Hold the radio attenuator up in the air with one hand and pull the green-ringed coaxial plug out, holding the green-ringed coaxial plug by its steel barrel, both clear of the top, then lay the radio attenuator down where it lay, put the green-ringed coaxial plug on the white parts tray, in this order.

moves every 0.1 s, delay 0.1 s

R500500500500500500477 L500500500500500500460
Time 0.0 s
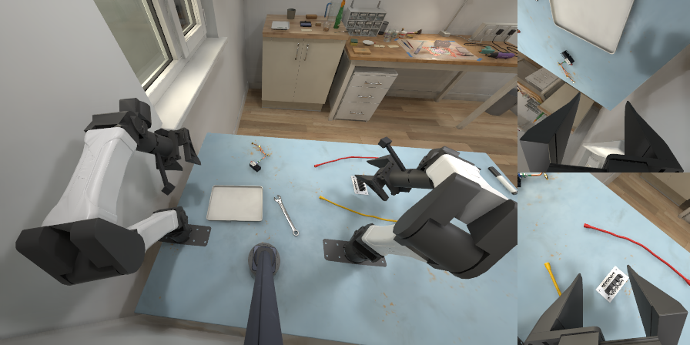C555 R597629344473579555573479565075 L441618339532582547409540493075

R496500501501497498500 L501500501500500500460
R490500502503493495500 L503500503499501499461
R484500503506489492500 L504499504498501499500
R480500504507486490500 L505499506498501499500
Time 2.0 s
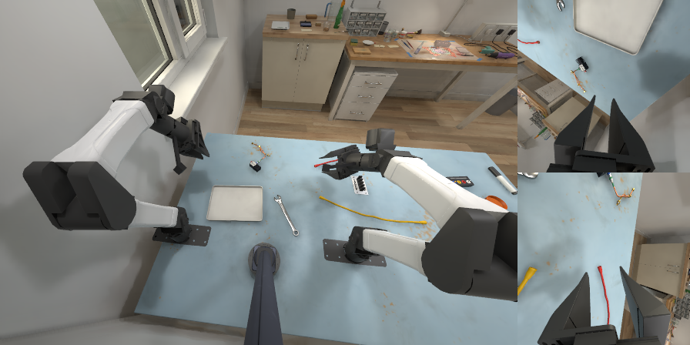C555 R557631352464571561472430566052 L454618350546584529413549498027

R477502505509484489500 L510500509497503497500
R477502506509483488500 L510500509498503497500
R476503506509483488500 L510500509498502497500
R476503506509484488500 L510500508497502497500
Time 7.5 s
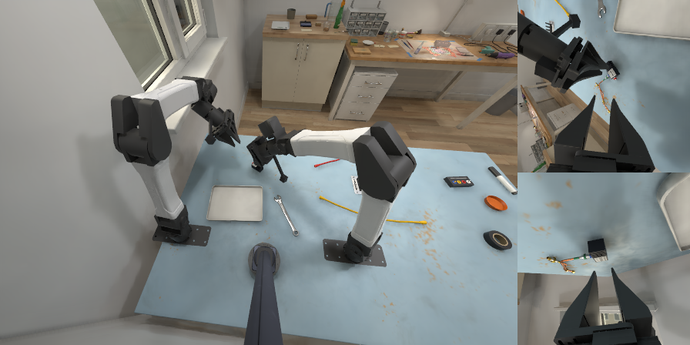C555 R497643365440569540441495420008 L480623369566575500425566498027

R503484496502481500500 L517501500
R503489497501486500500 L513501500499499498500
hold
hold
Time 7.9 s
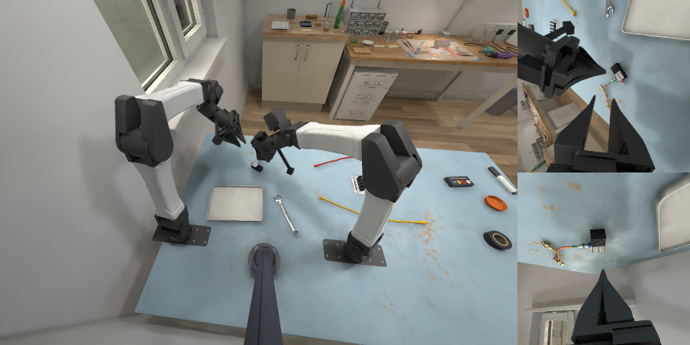C555 R498639364434569530456496410000 L485623369568574500426567496027

hold
R500500500500500500500 L500500500500500500500
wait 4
R500503500500502500540
R501506499500504500540
R502511500499507500540
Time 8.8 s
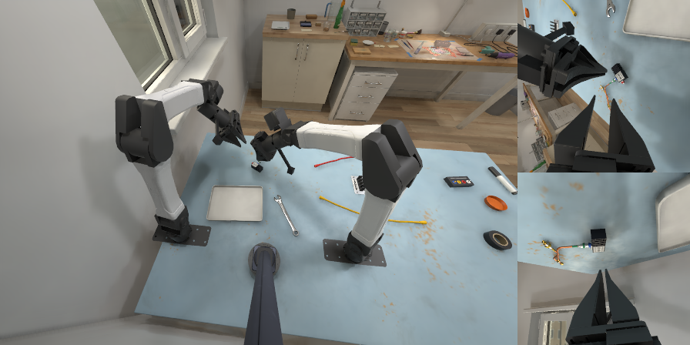C555 R498640364435569531454496411028 L485623369567574500426567496027

R503514500499509500524
R502517500499511500500
R503521500499512500500
R501523501499511500500
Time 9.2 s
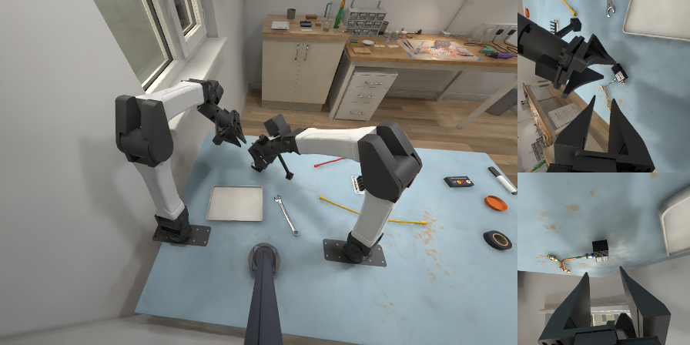C555 R499646363439570538443495418052 L485623369567574500426567496027

R500523501499508500500
R499520502500505500500
R498517502
R498512502
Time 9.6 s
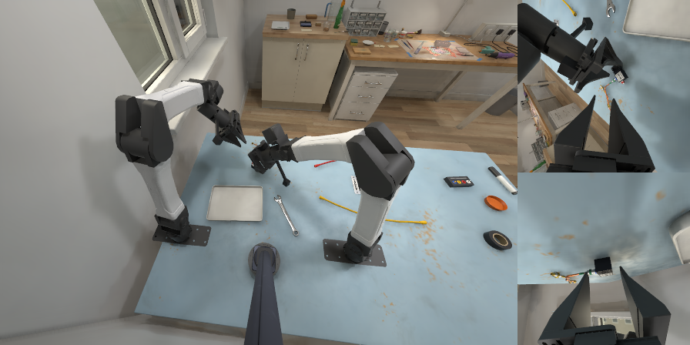C555 R499654364442570542438495422052 L485623369567574500426567496027

R499508501
hold
hold
hold
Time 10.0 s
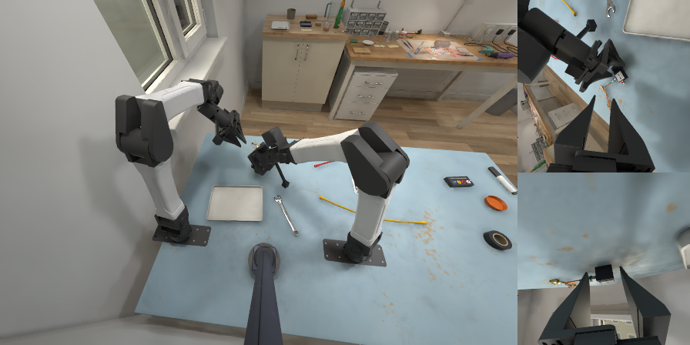C555 R499656364442570542438495422052 L485623369567574500426567496027

R500501501500501500460
R500501501500501500460
R500500501500501500460
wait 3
R500501500500501500463
hold
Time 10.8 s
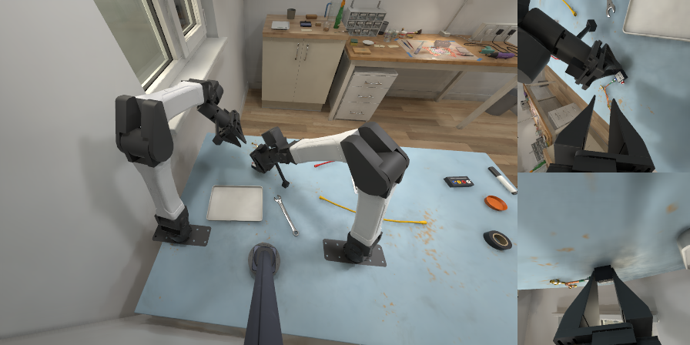C555 R499656364442570542438495422024 L485623369567574500426567496027

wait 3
R500500501
hold
hold
R500486501500500500500 L502501500
R500472501500497500500 L504502500
R500464500501491501500 L506503500
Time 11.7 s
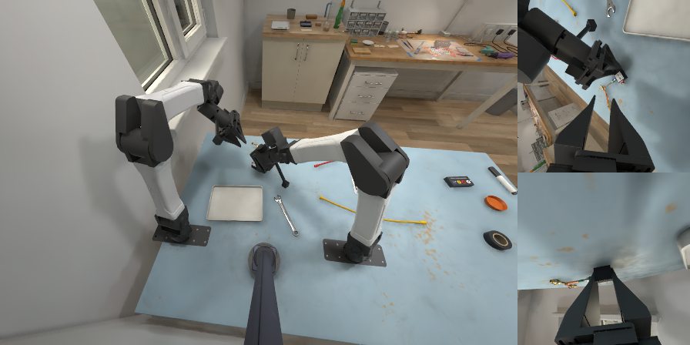C555 R499653364443571541438495422024 L485623369568574500426567497027

R500465498502484501500 L507504500
R501470497502480501500 L508504501
R501474497502478501500 L508505501500499500500
R501477498502478501500 L508505501
